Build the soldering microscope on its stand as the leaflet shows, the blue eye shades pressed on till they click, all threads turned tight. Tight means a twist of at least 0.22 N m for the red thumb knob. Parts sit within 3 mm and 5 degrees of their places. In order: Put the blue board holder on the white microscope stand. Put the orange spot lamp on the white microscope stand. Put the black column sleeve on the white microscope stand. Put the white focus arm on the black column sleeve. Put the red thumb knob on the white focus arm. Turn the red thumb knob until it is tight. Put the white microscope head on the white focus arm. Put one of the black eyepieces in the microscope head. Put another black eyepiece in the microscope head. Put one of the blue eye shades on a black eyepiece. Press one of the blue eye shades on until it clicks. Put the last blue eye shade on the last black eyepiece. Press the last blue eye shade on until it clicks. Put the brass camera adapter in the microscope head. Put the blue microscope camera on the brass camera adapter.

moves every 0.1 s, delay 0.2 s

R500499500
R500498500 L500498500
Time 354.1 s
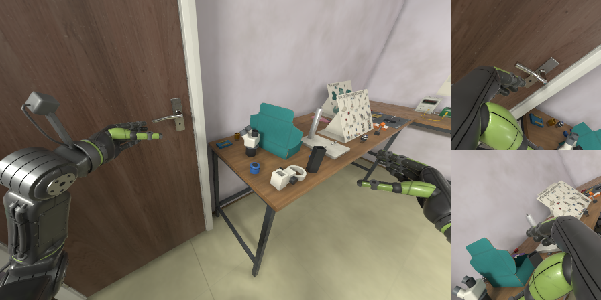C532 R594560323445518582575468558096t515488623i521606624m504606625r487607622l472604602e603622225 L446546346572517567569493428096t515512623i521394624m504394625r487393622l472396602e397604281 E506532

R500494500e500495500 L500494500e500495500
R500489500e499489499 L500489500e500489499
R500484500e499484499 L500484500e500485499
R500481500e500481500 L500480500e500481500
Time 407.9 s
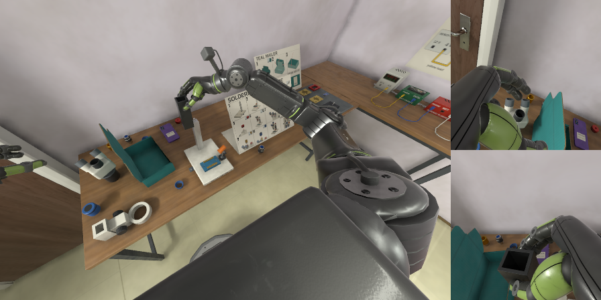C553 R465580366432565466455500589029t515521624i524565625m507565625r490542556l478542551e574578331 L387570296529557576593500464067t515495625i524412626m506412625r490460565l479461559e377551177 E471553

R505508510
R502508503
hold
R501499498
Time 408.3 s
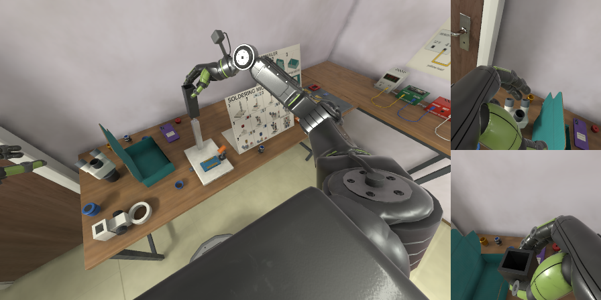C553 R469578376435564460448500585029t515521624i524565625m507565625r490542556l478542551e571576332 L387570296530557576593500464067t515495625i524412626m506412625r490460565l479461559e377551177 E471553

hold
R501500499
R500505500499500499500
R499511501
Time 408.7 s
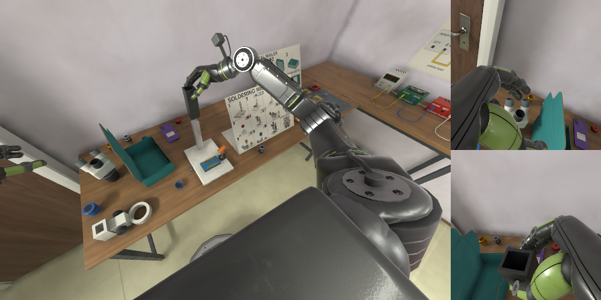C553 R469579376435564460448500585029t515521624i524565625m507565625r490542556l478542551e571577332 L387570296529557576593500464067t515495625i524412626m506412625r490460565l479461559e377551177 E471553

R498514501499500499500
R498513501498500499500
R499510500
R500508499
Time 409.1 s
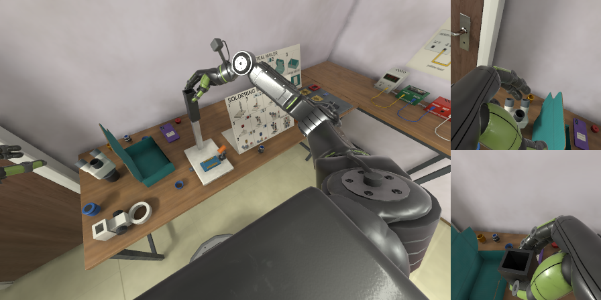C553 R469583377436565459448502585029t515521624i524565625m507565625r490542556l478542551e570578332 L387570296529557576593500464067t515495625i524412626m506412625r490460565l479461559e377551177 E471553

R501507499
R501507499
R501504499
hold
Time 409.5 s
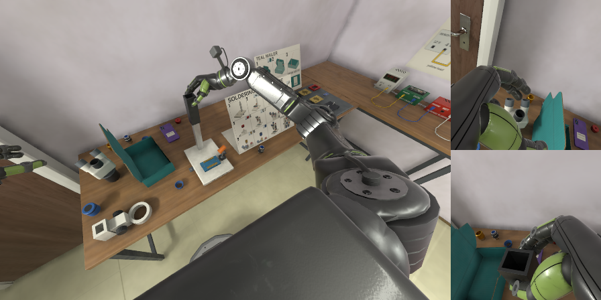C553 R468587377436565458448503585029t515521624i524565625m507565625r490542556l478542551e570580331 L387570296530557576593500464067t515495625i524412626m506412625r490460565l479461559e377551177 E471553

hold
hold
hold
R501498498
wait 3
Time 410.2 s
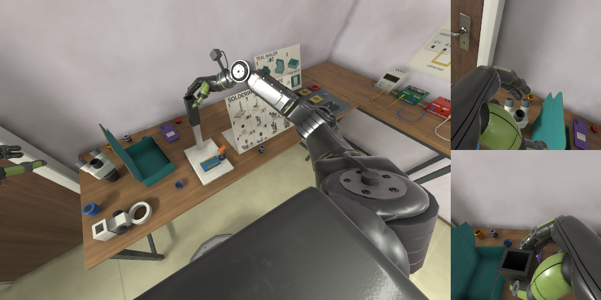C553 R468589377436565459448503585029t515521624i524565625m507565625r490542556l478542551e570581331 L387570296530557576593500464067t515495625i524412626m506412625r490460565l479461559e377551177 E471553

R501510499
R501523499
R501532499499500500500
R501536499
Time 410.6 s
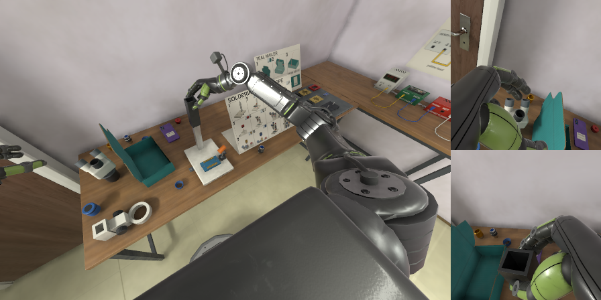C553 R468591377436565459448503585029t515521624i524565625m507565625r490542556l478542551e570581331 L387570296530557576593500464067t515495625i524412626m506412625r490460565l479461559e377551177 E471553

R501538498
R500538498
R501539498
R501538498499500500500e495513494
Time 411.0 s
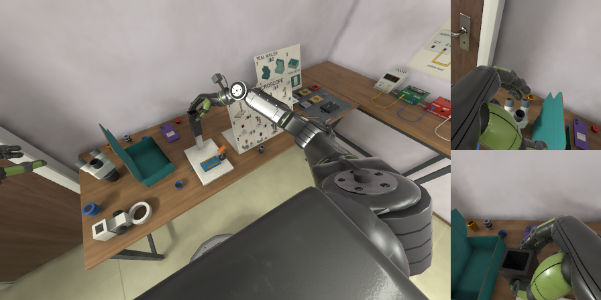C553 R468609377436564458448503585029t515522624i524565625m507566625r490542556l478542551e570588327 L387570296530557576593500464067t515495625i524412626m506412625r490460565l479461559e377551177 E471553

R501538498e494512494
R501536498t503518496m499490497r500501499
R501529498
R501520498
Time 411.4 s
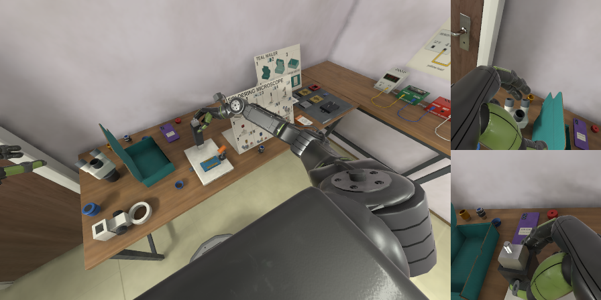C553 R468626377436564458448504585029t515522624i524565625m507566625r490542556l478542551e568594324 L387570296529557576593501464067t515495625i524412626m506412625r490460565l479461559e377551177 E471553

R500512498
R501508498
R501504498
hold
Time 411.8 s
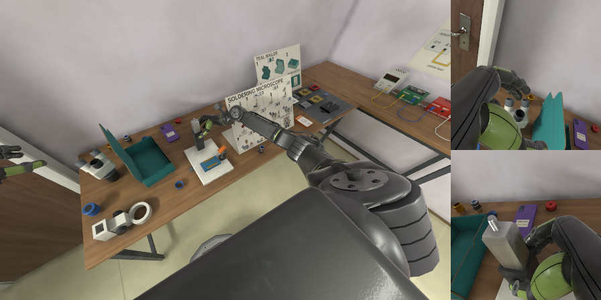C553 R468634377436564458448504585029t515522624i524565625m506566626r490543556l478542551e565598322 L387570296530557576593500464067t515495625i524412626m506412625r490460565l479461559e377551177 E471553

hold
R500499498t502514497i499493498m499492497
R500498498t501505499i500498499m500497499
R501497498t500499500i500501500m500501500
Rt500497500i500503500m500503500
R501497499t500495500i500504500m500504500
R502495500t500491500i500512500m500512499r500500503l501498503
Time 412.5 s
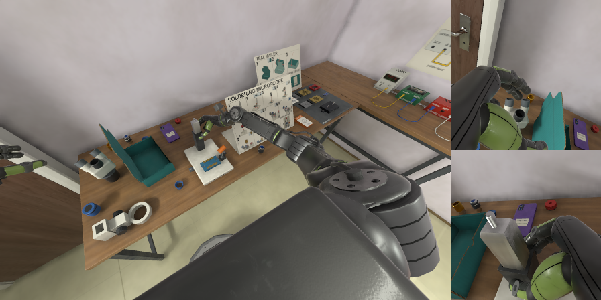C553 R468635376436564458448504585031t515521624i524567625m506567626r490543556l478542551e565598322 L387570296530557576593500464067t515495625i524412626m506412625r490460565l479461559e377551177 E471553

R507489503t500496500i500510500m500510499r500499504l500499503
R512481507i500506500m500506500r500498507l500498505
R513470507m500501500r500499504l500499503
R510461506t500501500m500499500r500501503l500500503
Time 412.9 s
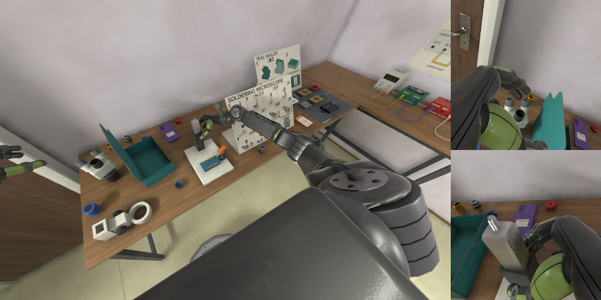C553 R469633377436564458448504585049t515514624i524578625m506578625r490542559l478541554e566598323 L387570296530557576593500464067t515495625i524412626m506412625r490460565l479461559e377551177 E471553

R506454503r500500502l501500502
R503451500500499500500r500500502
R501451499e505479510
R500452499r500499501l500500501
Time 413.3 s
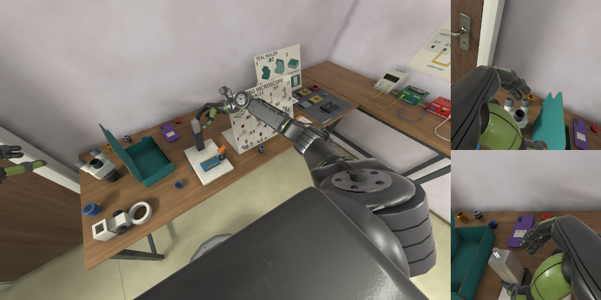C553 R473617380436564458448504585048t515515624i524579625m506579625r490542564l478540558e570591325 L387570296530557576593500464067t515495625i524412626m506412625r490460565l479461559e377551177 E471553

R500457499
R501463499r500499501
R501470499
R501478499
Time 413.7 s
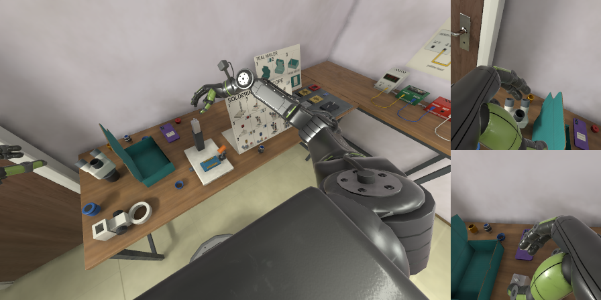C553 R473596380436564457447504585048t515515624i524579625m506578625r490540565l478540559e572583329 L387570296530557576593500464067t515495625i524412626m506412625r490460565l479461559e377551177 E471553

R501488499
hold
hold
hold
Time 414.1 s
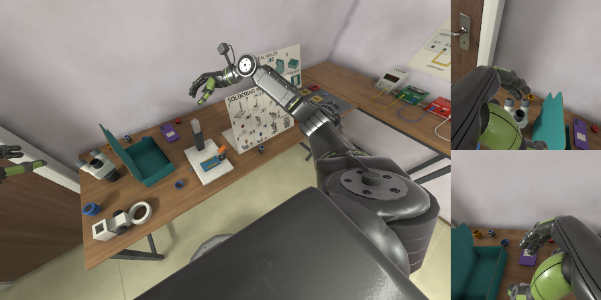C553 R473586380436564457447504585048t515515624i524579625m506578625r490540566l478540559e572579331 L387570296530557576593500464067t515495625i524412626m506412625r490460565l479461559e377551177 E471553

hold
hold
R500500499
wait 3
B499503499
B497511495
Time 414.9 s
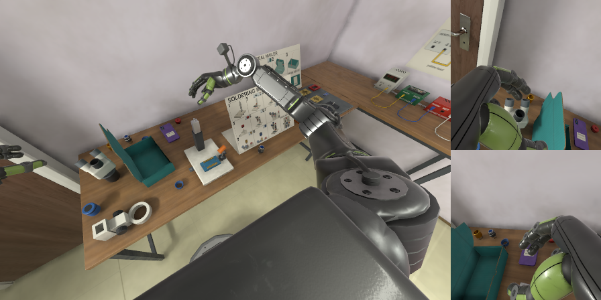C553 R473587380436564457447504585048t515515624i524579625m506578625r490540566l478540559e571579331 L387570296530557576593500464067t515495625i524412626m506412625r490460565l479461559e377551177 E471553

B493522488
B490534482
B487544478
B485551475
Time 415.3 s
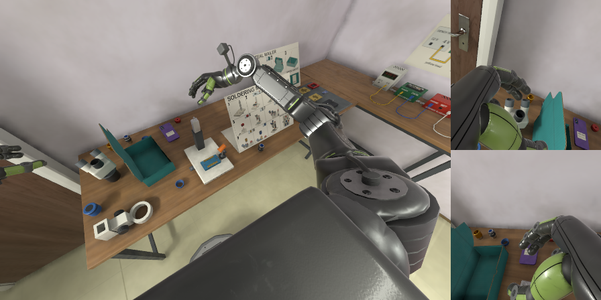C553 R473587379436563457447504585048t515515624i524579625m506578625r490540566l478540559e570579329 L387570295529558576593501464067t515495625i524412626m506412625r490460565l479461559e376551175 E471553

B484555472
B484557471
B485556471
B486552473
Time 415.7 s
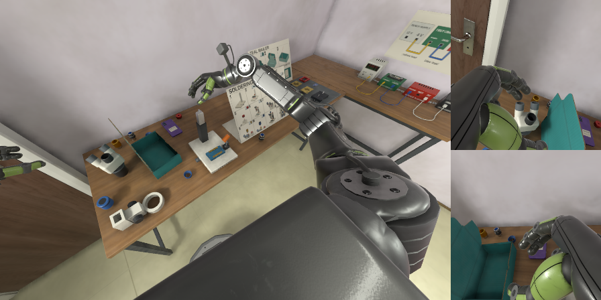C553 R473586379436564457447504585048t515515624i524579625m506578625r490540566l478540559e571579332 L387570296529557577593500464067t515495625i524412626m506412625r490460565l479461559e377551177 E471553

B487548476
B488540480
B491529486
B495518491
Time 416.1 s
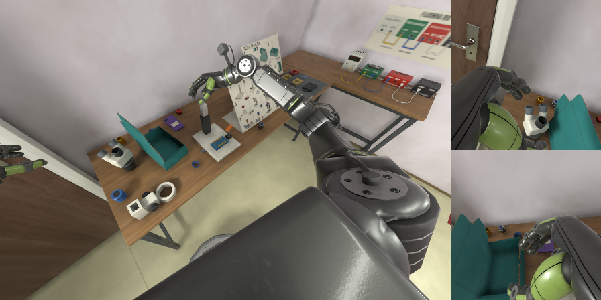C553 R473587380436564457447504585048t515515624i524579625m506578625r490540566l478540559e572579332 L387570296530557576593500464067t515495625i524412626m506412625r490460565l479461559e378551178 E471553

R505500503
R504500503500500500500
hold
hold
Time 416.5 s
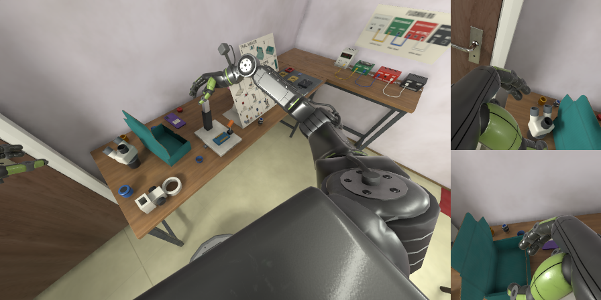C553 R474587381436564457447504585048t515515624i524579625m506578625r490540566l478540559e573579333 L388570297530557577593500464067t515495625i524412626m506412625r490460565l479461559e378551179 E471553

hold
R498498496
hold
hold
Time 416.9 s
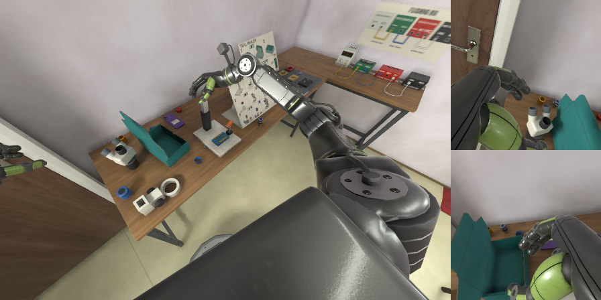C553 R473587379436564457447504585048t515515624i524579625m506578625r490540566l478540559e571579331 L387570296529557576593501464067t515495625i524412626m506412625r490460565l479461559e377551176 E471553

hold
hold
R500505490500499500500t500493500i499507500m500507500
R498512479501498500500t500481500i499519500m500519500
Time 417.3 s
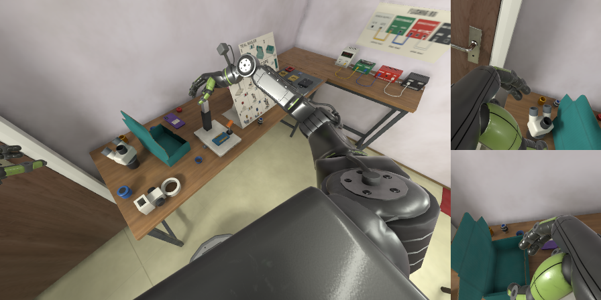C553 R473587380436564457447504585048t515515624i524579625m506578625r490540566l478540559e571579331 L387570296530557576593500464067t515495625i524412626m506412625r490460565l479461559e377551177 E471553

R497519471501498499500t500476499i500525499m500526500
R496523465501498499500t500481499
R496526461502497499500
R496527460502496499500t500497499
